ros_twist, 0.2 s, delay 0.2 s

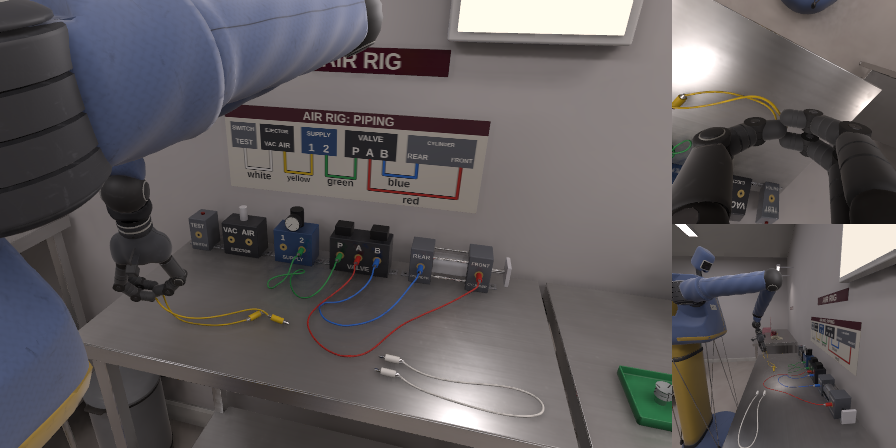R 531 36 92, 22 10 -97, -34 94 2, 0, tips 0 -8 159, 15 5 160, -15 5 160. Base. Camera -143 -530 636, 88 23 -43, 25 -97 1

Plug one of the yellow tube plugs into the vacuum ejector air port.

twist: {linear: {x: -0.041, y: 0.099, z: -0.118}, angular: {x: -0.23, y: 0.35, z: 0.12}}
gripper: {position: 0.000}
thumb: {thumb_x: 0.000, thumb_y: 0.000, thumb_z: 0.000}
index: {index_x: 0.000, index_y: 0.000, index_z: 0.000}
middle: {middle_x: 0.000, middle_y: 0.000, middle_z: 0.000}
cmd_vel: {linear: {x: 0.000, y: 0.000}, angular: {z: 0.00}}
